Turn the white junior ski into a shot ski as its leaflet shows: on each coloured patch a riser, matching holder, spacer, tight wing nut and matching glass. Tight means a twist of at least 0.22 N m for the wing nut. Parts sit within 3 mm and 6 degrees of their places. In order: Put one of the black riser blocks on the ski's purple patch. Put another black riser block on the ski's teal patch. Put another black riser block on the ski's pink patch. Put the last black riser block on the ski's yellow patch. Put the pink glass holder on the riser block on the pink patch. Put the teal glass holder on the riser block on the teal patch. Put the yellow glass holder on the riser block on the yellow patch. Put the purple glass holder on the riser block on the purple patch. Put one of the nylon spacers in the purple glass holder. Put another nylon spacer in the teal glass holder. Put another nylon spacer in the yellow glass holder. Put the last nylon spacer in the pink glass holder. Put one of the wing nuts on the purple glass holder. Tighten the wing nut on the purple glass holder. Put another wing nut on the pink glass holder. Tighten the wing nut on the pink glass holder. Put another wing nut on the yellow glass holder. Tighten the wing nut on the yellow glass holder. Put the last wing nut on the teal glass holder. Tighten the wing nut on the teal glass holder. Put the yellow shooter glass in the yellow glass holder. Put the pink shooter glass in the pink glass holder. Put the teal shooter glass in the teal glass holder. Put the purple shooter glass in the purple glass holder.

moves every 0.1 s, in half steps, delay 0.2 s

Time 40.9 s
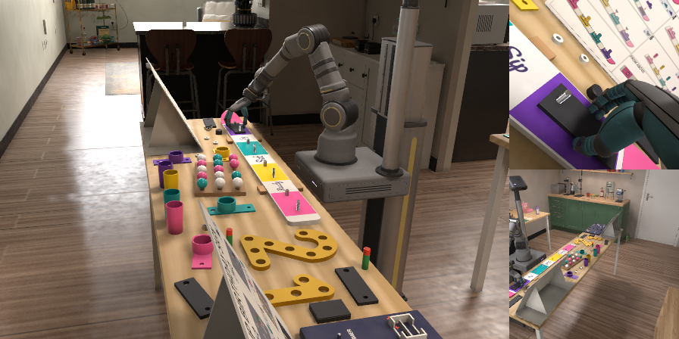C521 R485643725499600500403498477037t512514605i518564605m503564605e549554681

R500500498500496500500t500499500i500501500m500501500
Rt500499500i500501500
R500498500t500498500i500502500m500502500
R498492500t500498500i500502500m500503500
R498472502t500497500i500504500m500504500
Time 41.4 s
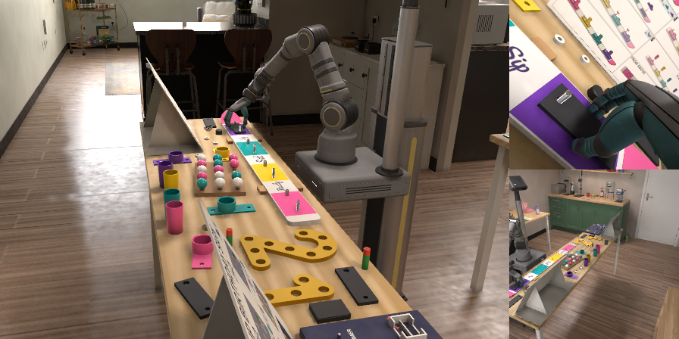C521 R485643725499600500403498475040t512512605i518565605m503565605e549554681

R494448504t500497500i500503500m500503500
R477426521t500495500i500505500m500504500
R452416540500502500500
R425430565500504500500t500498500
